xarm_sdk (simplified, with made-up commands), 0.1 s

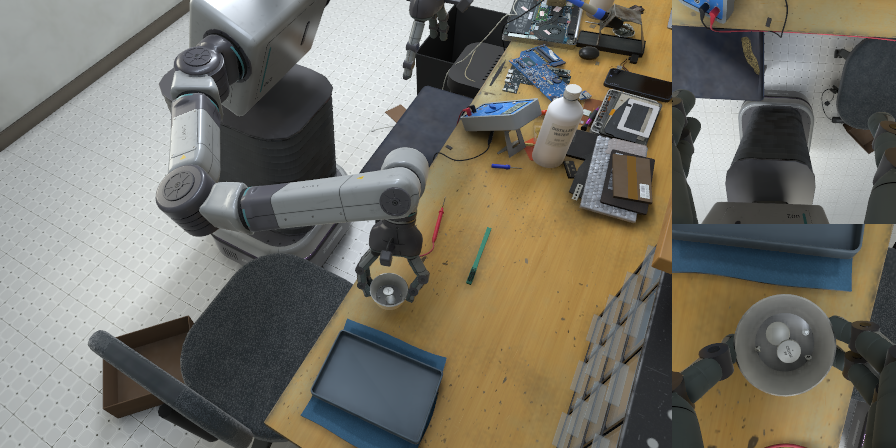R 707 -447 812, 10 -39 -91, -97 -26 0, 58, tips 0 -38 145, 12 38 146, -12 36 147. L 565 -27 1022, 0 0 -100, 0 -100 0, 126, tips 0 75 145, 12 -74 147, -12 -74 147. Camera 902 -843 1609, -36 48 -80, 85 52 -8
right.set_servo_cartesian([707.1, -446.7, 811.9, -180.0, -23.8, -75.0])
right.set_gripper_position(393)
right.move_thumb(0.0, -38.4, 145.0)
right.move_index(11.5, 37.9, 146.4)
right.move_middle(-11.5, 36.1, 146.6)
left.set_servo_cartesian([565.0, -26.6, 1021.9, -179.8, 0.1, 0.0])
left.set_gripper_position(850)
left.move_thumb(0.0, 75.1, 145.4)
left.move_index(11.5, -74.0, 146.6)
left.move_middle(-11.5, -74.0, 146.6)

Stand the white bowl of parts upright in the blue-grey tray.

right.set_servo_cartesian([709.4, -453.1, 812.9, -180.0, -23.9, -75.0])
right.set_gripper_position(296)
right.move_thumb(0.0, -26.0, 143.5)
right.move_index(11.5, 25.2, 144.4)
right.move_middle(-11.5, 24.4, 144.6)
left.set_servo_cartesian([565.0, -26.7, 1021.8, -179.9, 0.1, 0.0])
